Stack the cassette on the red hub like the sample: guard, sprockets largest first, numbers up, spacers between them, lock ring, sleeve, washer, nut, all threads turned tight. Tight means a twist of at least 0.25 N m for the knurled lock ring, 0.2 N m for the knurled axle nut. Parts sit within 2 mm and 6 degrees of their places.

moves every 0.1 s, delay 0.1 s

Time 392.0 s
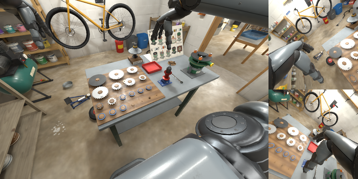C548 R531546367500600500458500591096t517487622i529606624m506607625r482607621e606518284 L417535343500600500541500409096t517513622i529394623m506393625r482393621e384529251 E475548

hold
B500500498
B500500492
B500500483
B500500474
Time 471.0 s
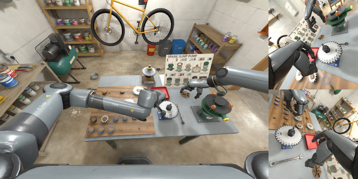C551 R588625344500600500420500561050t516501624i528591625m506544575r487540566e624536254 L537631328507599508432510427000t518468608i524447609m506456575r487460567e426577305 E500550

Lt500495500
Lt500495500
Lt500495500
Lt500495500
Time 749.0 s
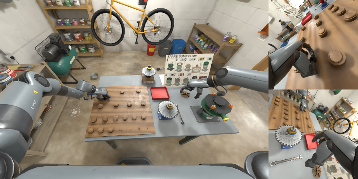C551 R587625344500600500420500561050t516501624i528591625m506544575r487540566e624536254 L436675367500600499405500470009t517472607i525437609m506456566r487459559e409563303 E500550

L499488500
L501484500m500499498r500499499e491488496
L508480498500499500500
L517477495500497500500
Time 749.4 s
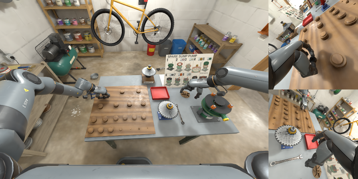C551 R588624344500600500420500561050t516501624i528591625m506544575r487540566e624536254 L437669366500600500405500469010t517472607i525437609m506455563r487458557e405557301 E500550

L529479491500496500500
L540481488500494500500
L547481486500493500500
L549481485500493499500
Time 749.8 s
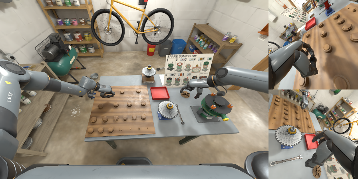C551 R587625344500600500420500561050t516501624i528591625m506544575r487540566e624536254 L453660362499600500408499461010t517472607i525437609m506455563r486458557e403547301 E500550

L549482485500493499500
L548482485500493500500
L549482485500493500500
L549482486500493499500
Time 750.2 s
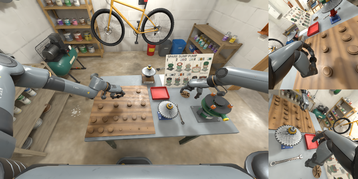C551 R588624344500600500420500561050t516501624i528591625m506544575r487540566e624536254 L474652355500600500413500451010t517472607i525437609m506455563r486458557e405543301 E500550

L549482486500493499500
L549481485500493500500
L549482485500493500500
L549482485500493500500
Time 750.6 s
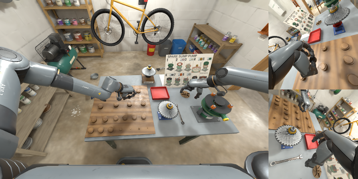C551 R587624344500600500420500561050t516501624i528591625m506544575r487540566e624536254 L496644348500600499419500441010t517472607i525437609m506455563r486458557e411542305 E500550

L549481486501493500500
L549481486501493500500
L548482485500493500500e531496511
L549482485500493499500e538494511
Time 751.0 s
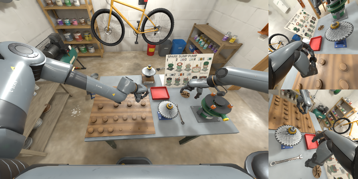C551 R588624344500600500420500561050t516501624i528591625m506544575r487540566e624536254 L517636342500600500426499433010t517472607i525437609m506455563r486458557e423541310 E500550

L550483485500493499500
L550485485500492500500
L550490484500491500500
L550492485501490500500e549504502
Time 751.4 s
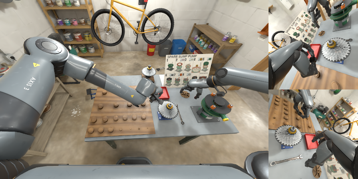C551 R587625344500600500420500561050t516501624i528591625m506544575r487540566e624536255 L539631335500600499435499424010t517472607i525437609m506455563r486458557e441541313 E500550

L546497486501490500500e548506499
L540502487501491499500e541511497
L528508491500493499500
L516512495500496500500
